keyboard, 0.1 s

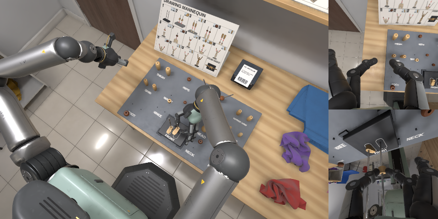R -6 919 223, -55 73 -40, 58 -1 -81, 11, tips 0 -17 144, 23 78 145, 0 12 146, -23 78 145. L -266 787 523, 28 87 41, 83 0 -56, 27, tips 0 23 145, 23 -102 129, 0 -21 147, -23 -102 129. Base. Camera 1049, -8 94 32, 100 9 0

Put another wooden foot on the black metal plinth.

R> f15 x11
